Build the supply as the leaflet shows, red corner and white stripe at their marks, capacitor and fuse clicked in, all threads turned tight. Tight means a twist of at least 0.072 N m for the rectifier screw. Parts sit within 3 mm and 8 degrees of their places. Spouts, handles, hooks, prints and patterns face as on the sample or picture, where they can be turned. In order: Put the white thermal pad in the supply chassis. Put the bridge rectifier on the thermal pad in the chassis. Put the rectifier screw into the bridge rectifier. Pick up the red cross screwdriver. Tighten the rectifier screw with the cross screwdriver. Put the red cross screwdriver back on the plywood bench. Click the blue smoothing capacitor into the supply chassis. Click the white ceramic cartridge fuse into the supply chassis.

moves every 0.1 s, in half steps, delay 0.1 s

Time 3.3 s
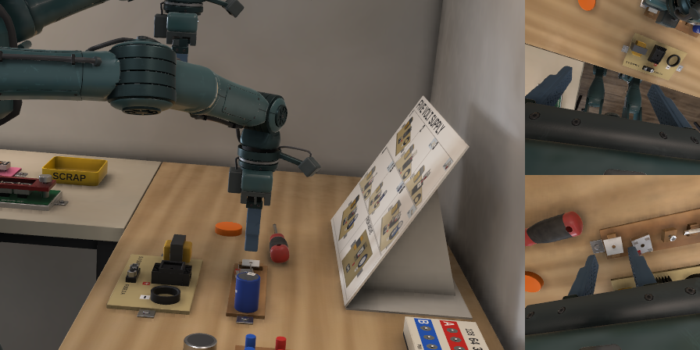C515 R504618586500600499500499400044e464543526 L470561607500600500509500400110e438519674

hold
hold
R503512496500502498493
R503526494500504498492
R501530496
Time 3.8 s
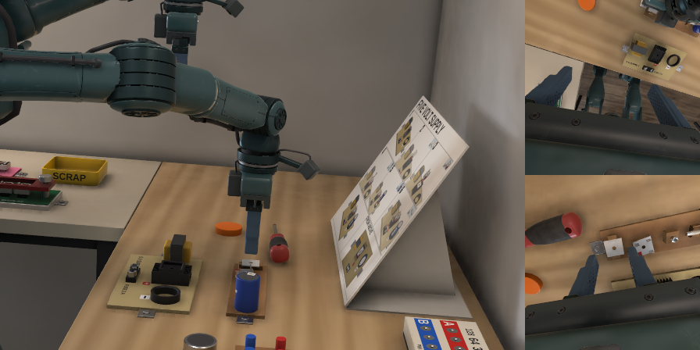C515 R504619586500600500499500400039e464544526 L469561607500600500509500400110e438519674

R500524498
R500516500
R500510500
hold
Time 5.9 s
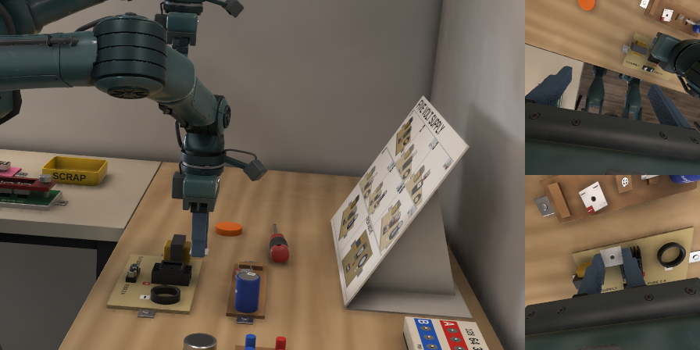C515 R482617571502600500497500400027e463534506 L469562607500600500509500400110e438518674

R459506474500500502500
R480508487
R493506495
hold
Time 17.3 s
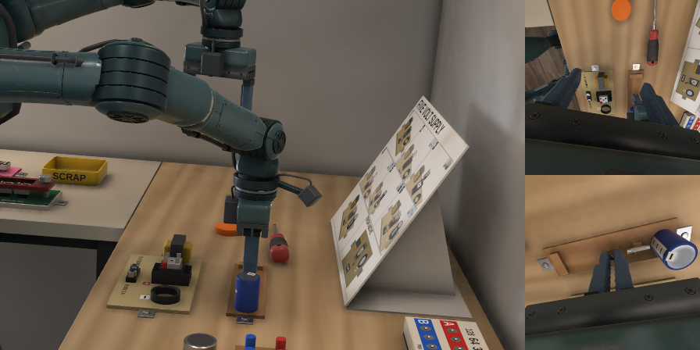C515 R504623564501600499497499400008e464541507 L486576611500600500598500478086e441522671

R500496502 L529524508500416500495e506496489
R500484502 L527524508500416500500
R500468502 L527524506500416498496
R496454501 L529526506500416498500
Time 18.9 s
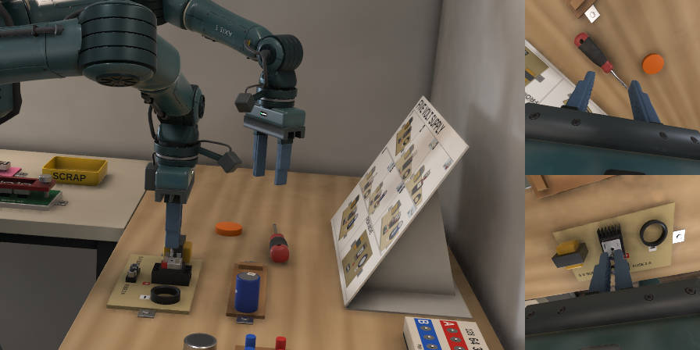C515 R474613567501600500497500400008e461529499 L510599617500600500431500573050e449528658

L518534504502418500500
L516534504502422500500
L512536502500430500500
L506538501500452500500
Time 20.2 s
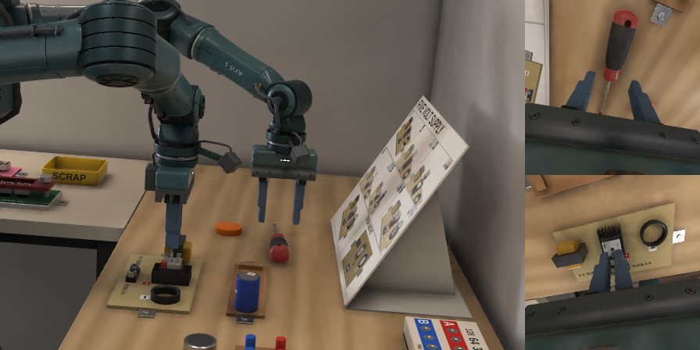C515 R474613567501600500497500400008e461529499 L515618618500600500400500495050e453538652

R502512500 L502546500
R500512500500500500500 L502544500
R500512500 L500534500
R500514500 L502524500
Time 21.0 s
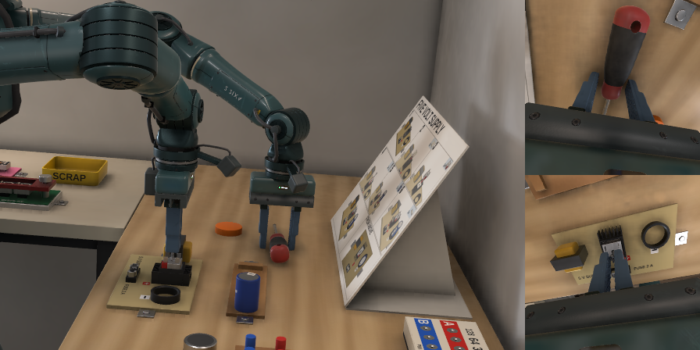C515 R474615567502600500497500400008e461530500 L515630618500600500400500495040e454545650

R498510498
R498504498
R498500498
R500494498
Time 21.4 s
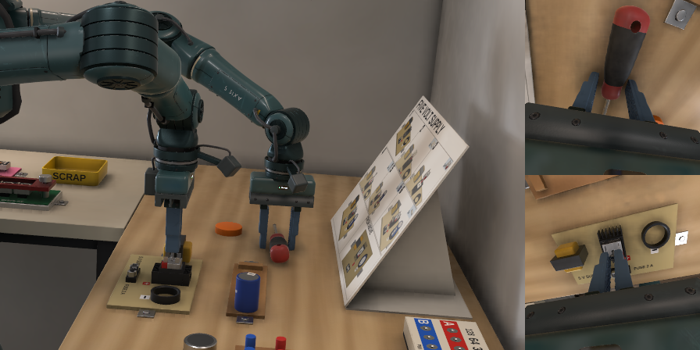C515 R474615567502600500497500400008e461530499 L515630618500600500400500495040e454545650

R500492498
R500494500
hold
hold
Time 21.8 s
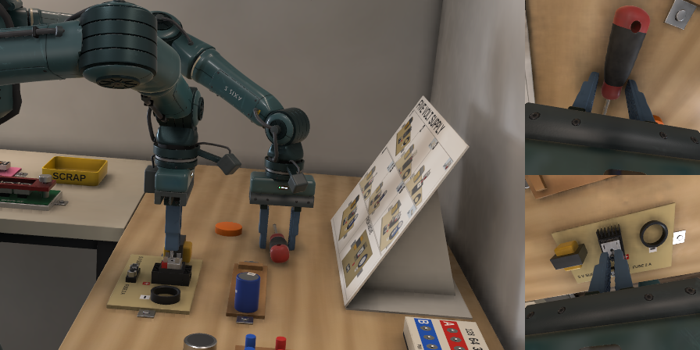C515 R474614567501600500497500400008e461530499 L515630618500600500400500495040e454545650

hold
R500500500508500501500
R500500500514500502500
R500500500514500502500
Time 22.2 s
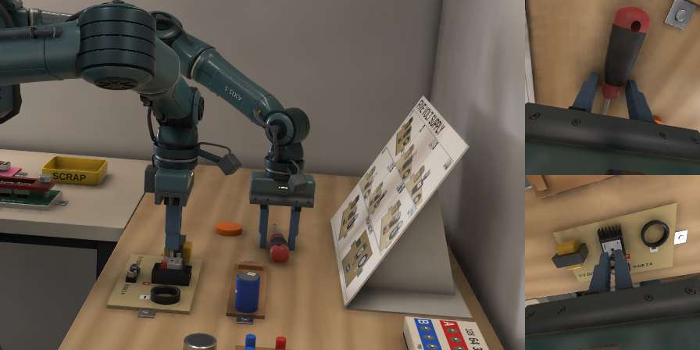C515 R474614567501600504497504400008e461530498 L515630618500600500400500495040e454545650

R500500502510500501500
R500500502506500501500
R500502500
hold
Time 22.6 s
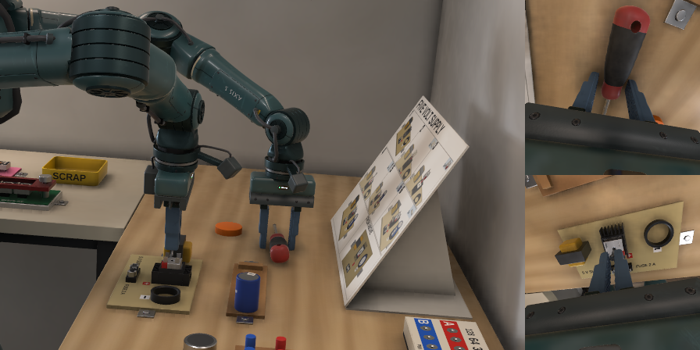C515 R474614567500600510497510401008e460532493 L515630618500600500400500495040e454545650

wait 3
R502502500
R502504500
R500504500
R500504500
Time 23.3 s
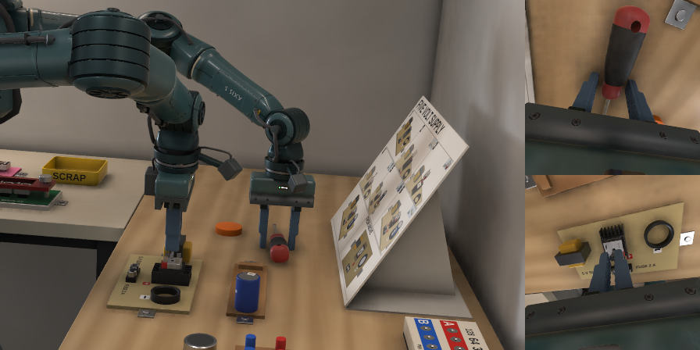C515 R474614567500600510497510401008e460532493 L515630618500600500400500495040e454545650

R500504500
R500506500
hold
hold
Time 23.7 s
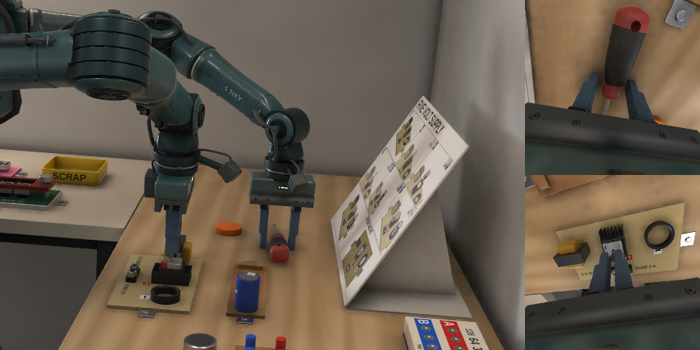C515 R474615567500600510497510401008e460532493 L515630618500600500400500495040e454545650

hold
R500504500
R500506500
R502506500
R502504500
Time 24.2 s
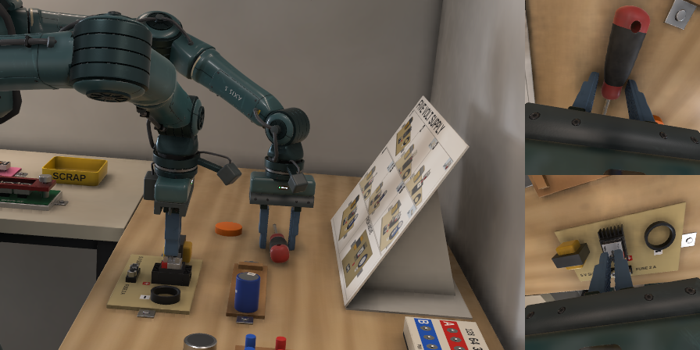C515 R474616567500600510497510401008e460533493 L515630618500600500400500495040e454545650

hold
hold
hold
R500502500500500500507 L502502500500500500470
hold
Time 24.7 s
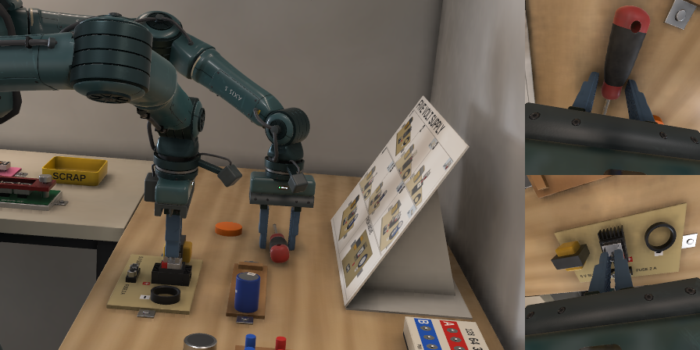C515 R474616567500600510497510401008e460533493 L515630618500600500400500495040e454545650

R500500500
L498502500
hold
hold
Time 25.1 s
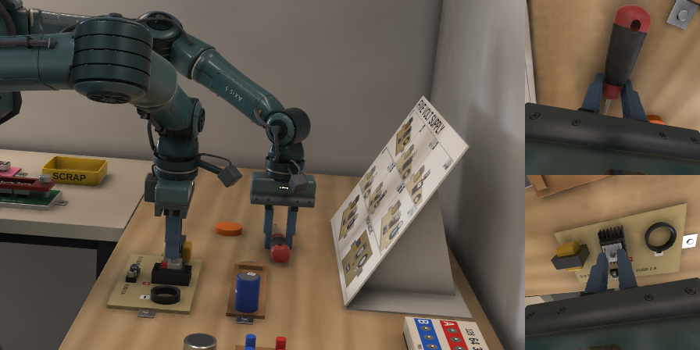C515 R474617567500600510497510401015e460533493 L516630618500600500400500495026e454545650

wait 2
R500498500e500500502 L498490500e500486502
R500494500e498494498 L498478500
R500488500e498490500 L502466500
R500486500e498490500 L500464500498502500500
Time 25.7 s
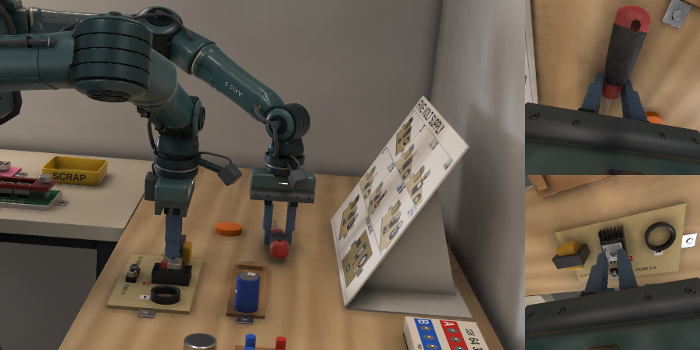C515 R474616567500600510497510401015e460533493 L515628618500600500400500495026e454543650

R500482500e498492500 L498466498496518499500
R500480500500500502503e497490495 L496468497496538499500
R498476500 L494468497494560501500
R500472500499504504503 L491468495490576503500
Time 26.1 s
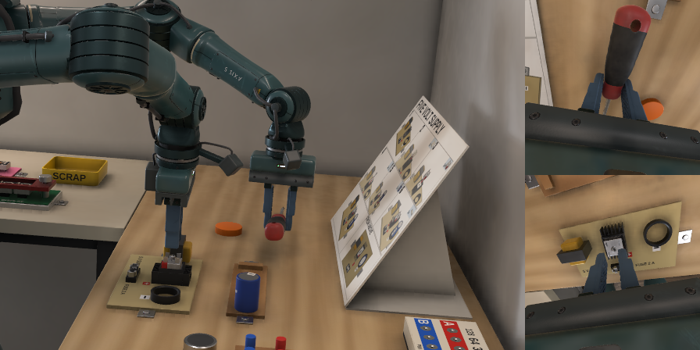C515 R474612567500600510497510401018e459531493 L515620618500600498400500509026e453539652

R500468502499508510500 L489468494489582505500
R501466504500510512503 L484470496491586505500
R501466506500510514500 L482472496491586507500
R501464506500512514503 L478472495493586507500
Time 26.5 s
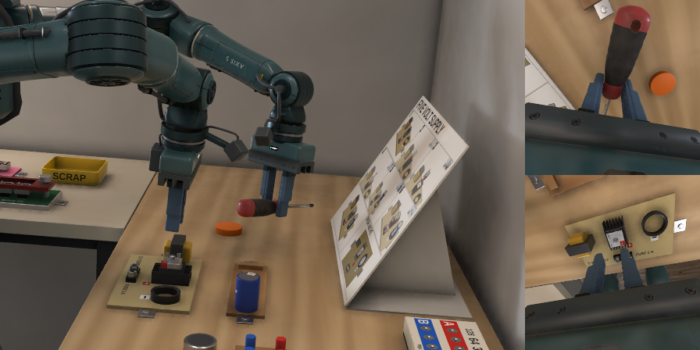C515 R474604567493599510491510401024e459529493 L512613616493599493428500570026e452539655

R503464508500512514500 L477474495495586509500
R505466509500512514503 L476476497497586510500
R507466511500512514500 L476476497497586510500
R506466513500512514503 L476476499499586510500
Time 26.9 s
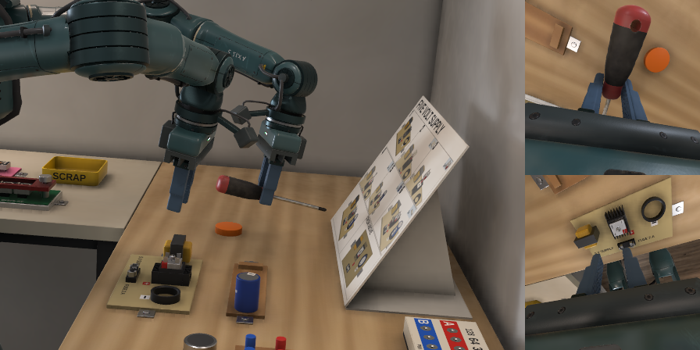C515 R475597569483598512481508402030e459527494 L507607615482598497485500599026e453538654

R506468513500512514500 L474478498500586512500e505484478
R508468513502512514503 L476480499505586511500
R508470515502512514500 L476480499505586509500
R510468518502512514503 L476480499507586509500
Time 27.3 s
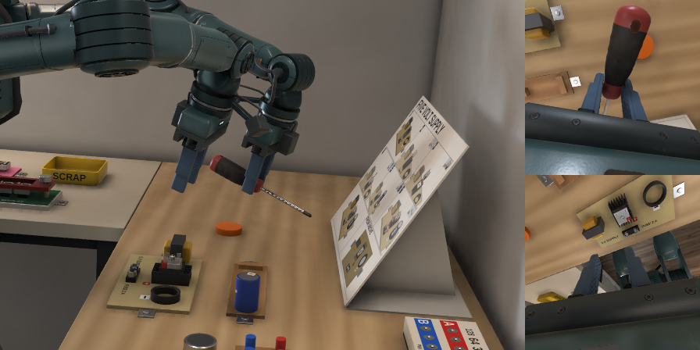C515 R477589572474595514471507405036e460527496 L501603615477596513548499588026e453535650

R510470518502512514500 L478480499507584509500
R510470518504512513503 L480482499509586507500
R511470520504512513500 L480482499509586505500
R512472518504510513500e503494521 L482486498508566503500
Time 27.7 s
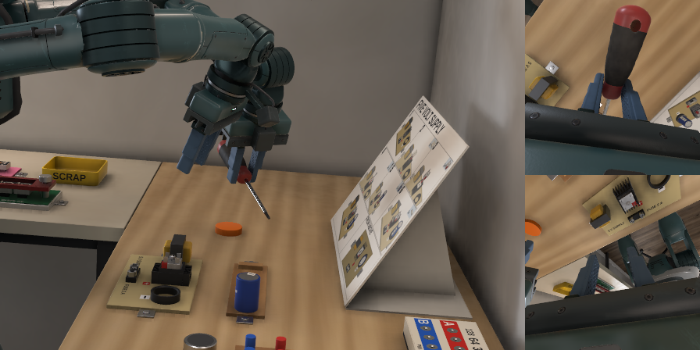C515 R479582576465592520462505408042e461527500 L497599615486594532592500540026e453531649

R507484511501506508500e500494512 L492492499504532501500
hold
hold
hold
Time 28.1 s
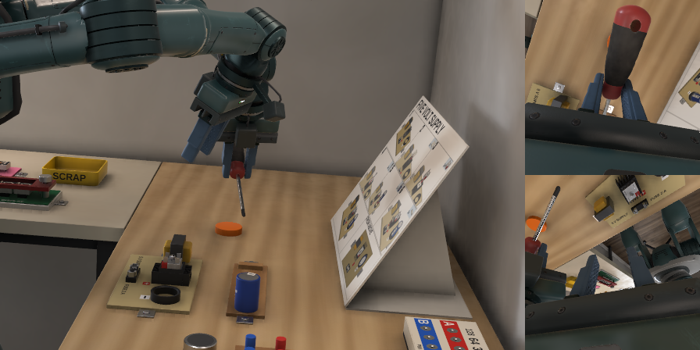C515 R480579578462590522458504409042e461526503 L495597615494593537598499519026e452528650

R502496488500500500513 L500500500500500500500
R504488472
R507478452
R509472439 L498498498500502500500
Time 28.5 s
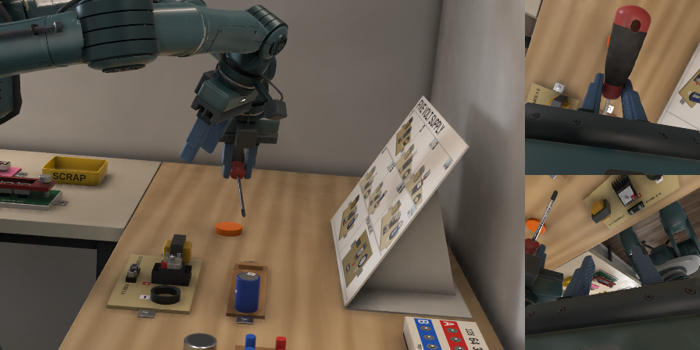C515 R480578574462590522458504409055e460526500 L495597615494593537598499519026e452528650

R509470433 L490494497502514500500
R509472437 L484490496504530501500
R507476449e484488468 L480486495506554501500e488472510
R504484468 L483484494508572499500
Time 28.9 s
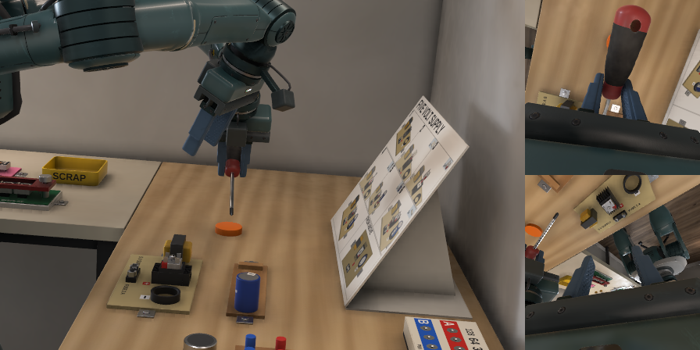C515 R482572560462590522458505409055e457524490 L493596614500592539600500502026e451526651

R503492490500502500500 L483486494510580497500
R503496508498504502500 L485486492511582495500
R503498521497508504500 L485486490509582495500
R504496529499510504500 L483486490507582495500
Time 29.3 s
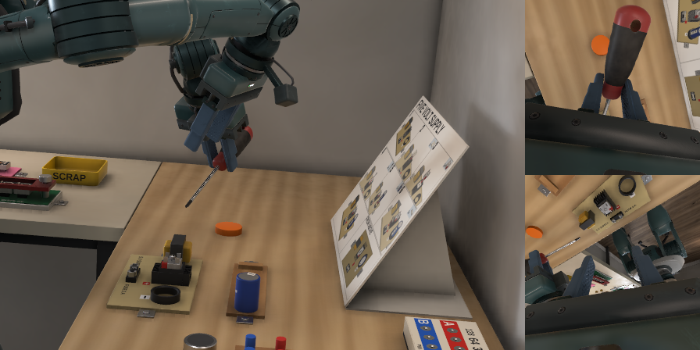C515 R483570559462590522456503410055e456523489 L489592612527588538583499444026e448520656

R507494539499510506500 L484486488507582493500e471478546
R508494546501512508500 L484484484505582491500e467480550
R507492553503512508500 L482486481503584490500e461490559
R508492556505512509500 L480486483503584490500e456500567
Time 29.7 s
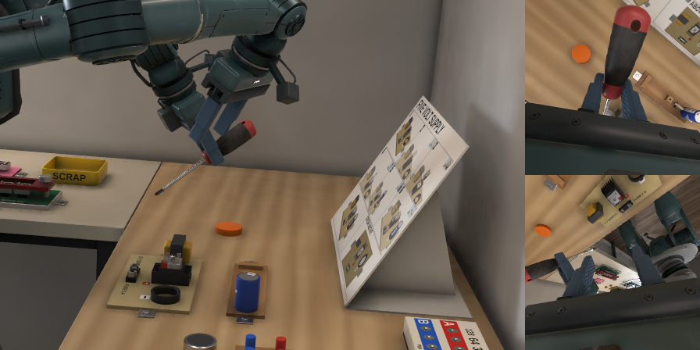C515 R485569567459587526448501414055e458523495 L486589609550585517533499406026e442516665

R508490558507512511500 L478484481501582490500e451504574
R508490556508512513500 L475486478499582490500e447510573
R509490554510512514500 L473486480497584490500e441518573
R507492549512512516500 L473486480495580489500e441518564
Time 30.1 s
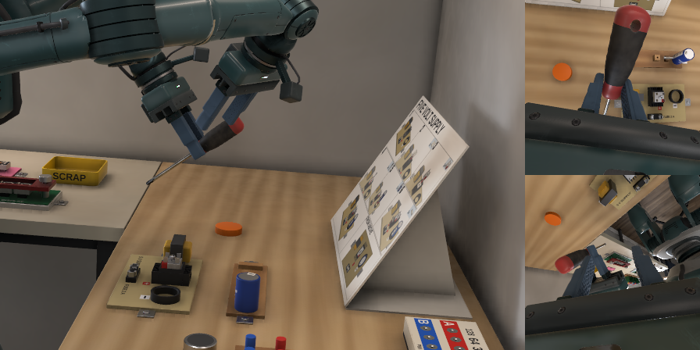C515 R487566580454582534441501419055e461525505 L480586604557580483471500404026e432517680

R504492543514512516500 L474484482495562493500
R503492535514512516500 L478486487497542495500
R503492523510508514500 L487492492498520498500
R502496516509506511500 L494498497500506498500
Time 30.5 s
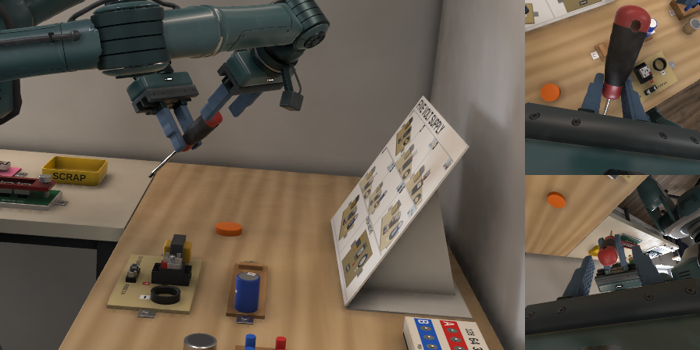C515 R488565588449573545435501424055e463529510 L475583601549577459437499422026e421519691

hold
hold
R500498500
hold
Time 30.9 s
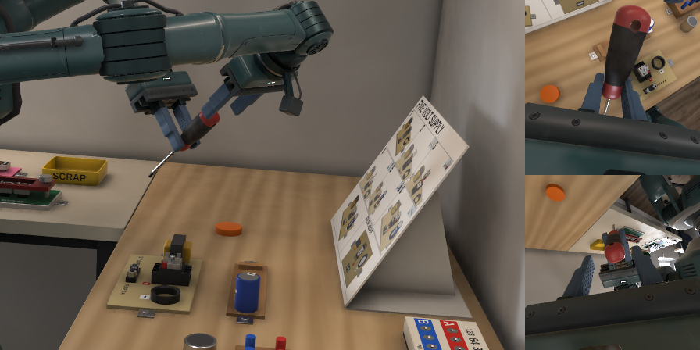C515 R488564590447569549433500426055e463531511 L475583601549576458435500424026e421519691

R498502502500500500496
R487512508
R475522517500500498492
R468528524
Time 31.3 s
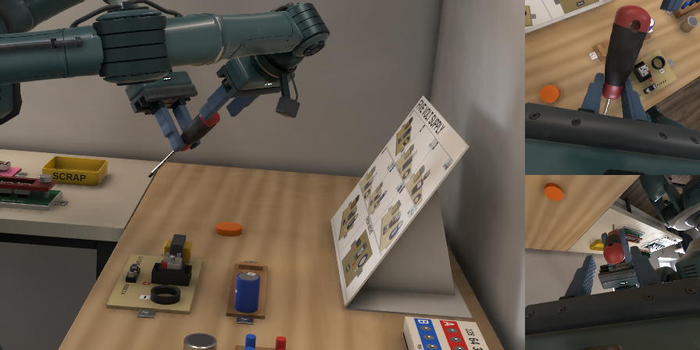C515 R486566591447569549433501426047e463531511 L475583601549576458435500424026e421519691

R468532526
R473530522
R479526517
R486516510
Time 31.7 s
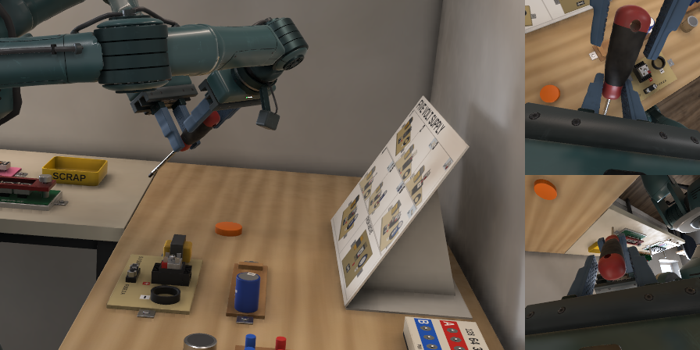C515 R480572596447570549433501426046e463533510 L475583601549576458435500424026e421519691

R493508505
hold
hold
R500500500500500500474
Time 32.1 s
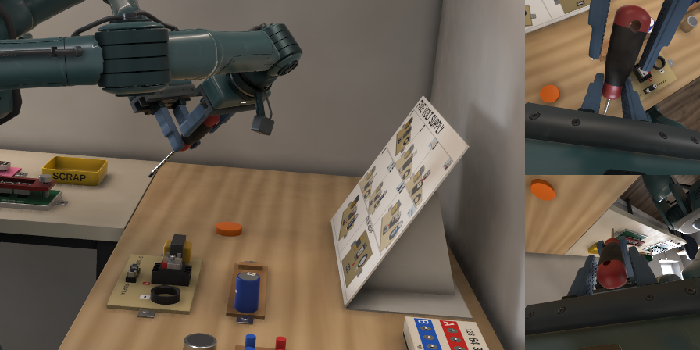C515 R478574598447570549433501426046e464534510 L475583601549576458435500424026e421519691

hold
hold
hold
hold
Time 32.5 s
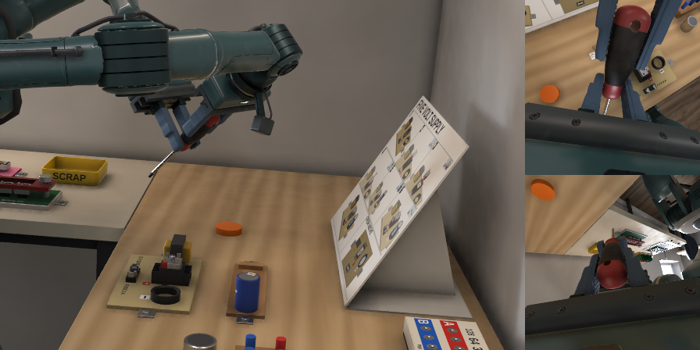C515 R478574598447570549433501426032e464534510 L475583601549576458435500424026e421519691

hold
L500500500500500500524
hold
hold
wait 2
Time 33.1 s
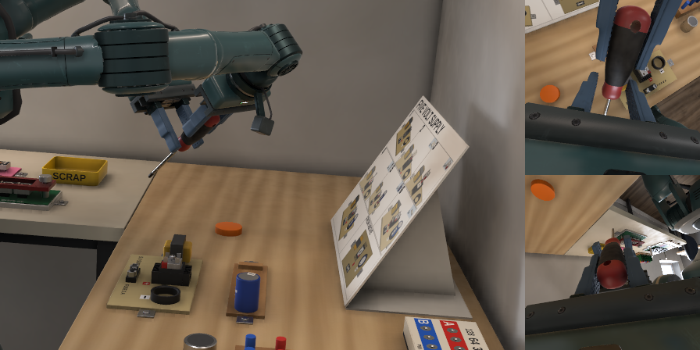C515 R478574598447570549433501426032e464534510 L475583601549576458435500424046e421519691

hold
L497496504
L491488507
R497494494e497490492 L484478512
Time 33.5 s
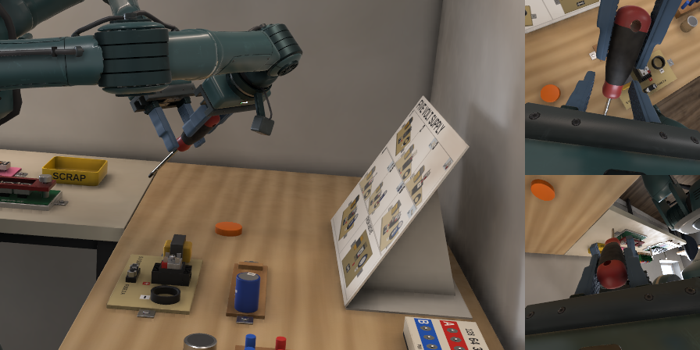C515 R478574598447570549433501426032e464534510 L475583601549576458435500424050e421519691

R494486483 L479468517
R491480464493502493500 L479466519
R488476444478502481500 L482474514
R488478428462506466500 L489484509
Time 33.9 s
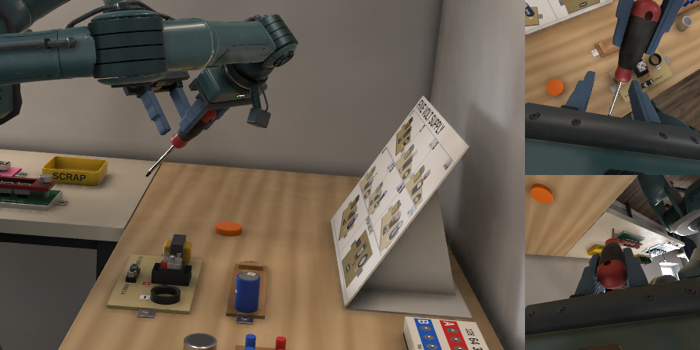C515 R477571592451574546432501427032e463531506 L470576605549576458435500424050e414518695

R489488418450508453500
R492504414445510446500e453398477
R494518416447510448500e453410491 L500500500
R495526435459508458500
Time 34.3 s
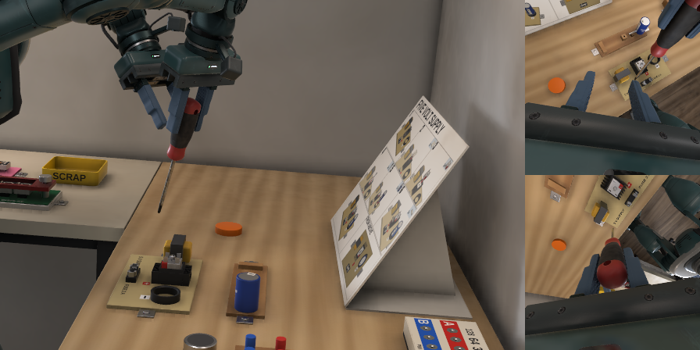C515 R474570574484597516427499432032e454512498 L469575606549576458435500424050e412518696

R496526457475506474500
R497520479489502490500
hold
R500502498
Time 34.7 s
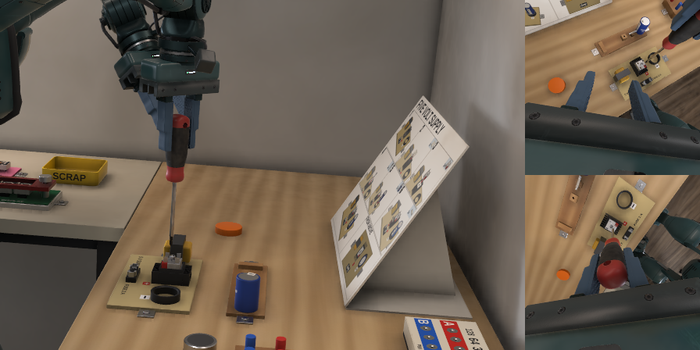C515 R474574566500600500425501434032e449504497 L469575606549576458435500424050e412518696

R500500500500500500500
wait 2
R500498502500484500500
R500498502500464500500
R502500500500440500500
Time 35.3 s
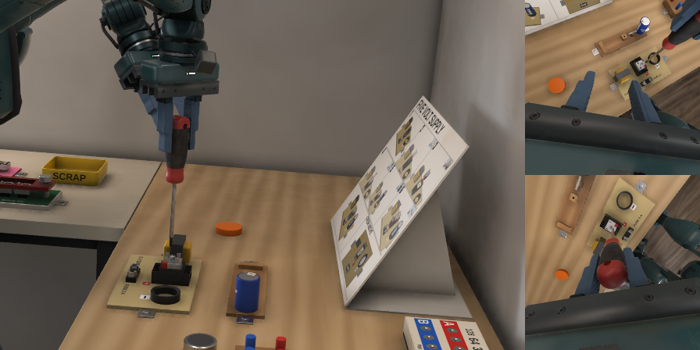C515 R474575566501600500428500431032e450504497 L469575606549576458435500424050e412518696

R502498500500418500500e509518493
R500498500500406500500
R500498502500402500500
R500500502500406502500e511520495
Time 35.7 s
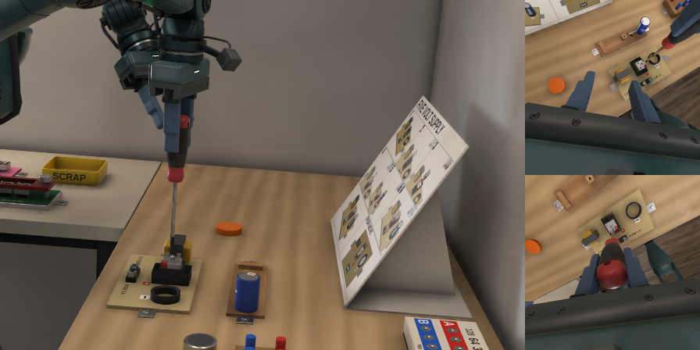C515 R474575566501600500477500403032e452508495 L469575606549576458435500424050e412518696

R500500502500410502500
R500500502500430500500
R500500500500452500500
R500500500500474500500
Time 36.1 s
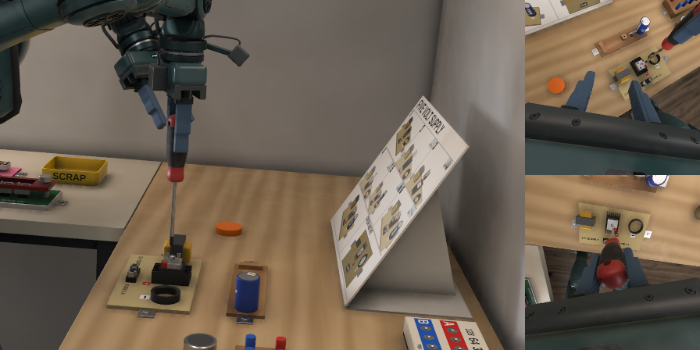C515 R474575567500600500539500408032e454513495 L469575606549576458435500424050e412518696

hold
hold
R500502500
R502506500502500500500
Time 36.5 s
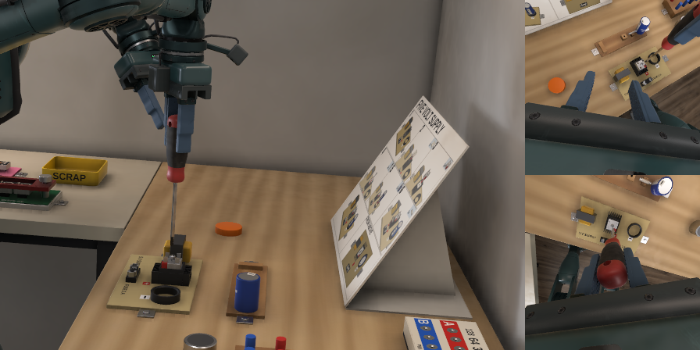C515 R474575567500600500549500413032e454514495 L469575606549576458435500424050e412518696

R504510501
R502512500
R502510500
R500508500e499498504
